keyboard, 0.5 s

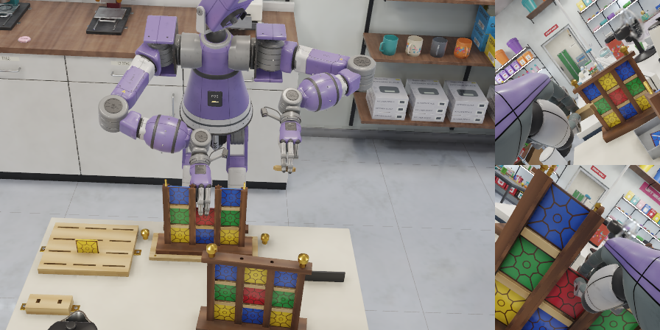R -77 1217 1465, 2 89 -45, 5 -45 -89, 0, tips 21 66 112, 21 77 126, 3 76 126, -10 38 59. L 161 1074 1504, 0 87 -50, 1 50 87, 12, tips 20 -64 111, 21 -85 125, 4 -97 125, -10 -38 59. Base. Camera 1367, 3 58 81, 100 -5 0

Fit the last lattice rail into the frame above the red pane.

R> z11 thumb -2 -9 6 index 0 19 1 middle 1 14 2 L> x12
